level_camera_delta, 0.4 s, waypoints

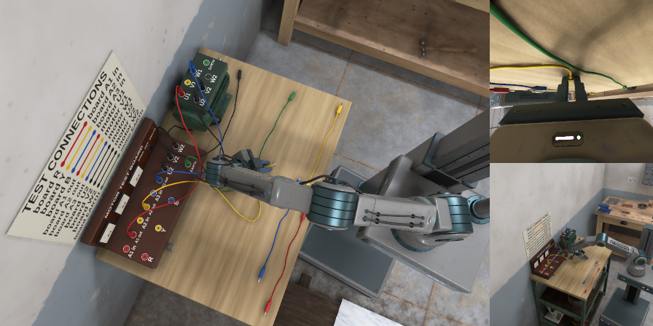R 94 1156 318, 67 69 27, -37 -1 93, 11. Base. Camera 1171, 2 96 27, 100 -2 0

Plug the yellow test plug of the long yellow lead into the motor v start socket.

R490440510497502508495 B500500500
